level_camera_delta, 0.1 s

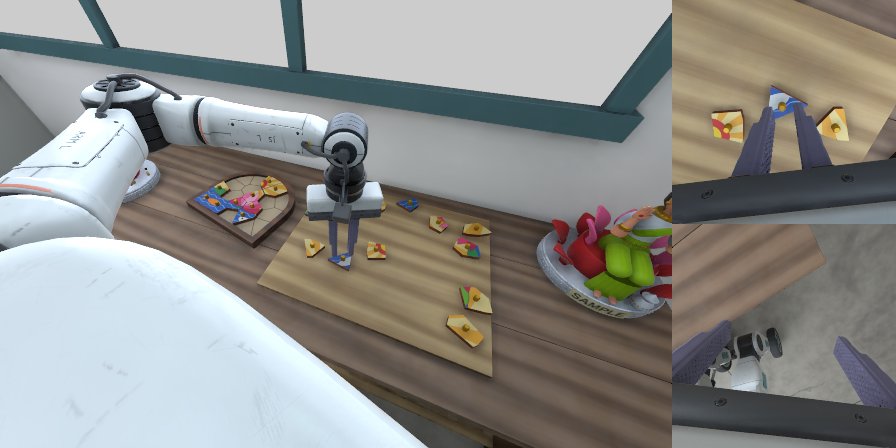R 443 310 -88, 0 100 0, 49 0 -87, 128. L 14 438 333, 0 100 1, -100 0 -7, 24. Base. Head 36 47. Camera 495, 0 73 68, 100 0 0

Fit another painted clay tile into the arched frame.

R500500500 L503501498500500500500 B500500500 E500500
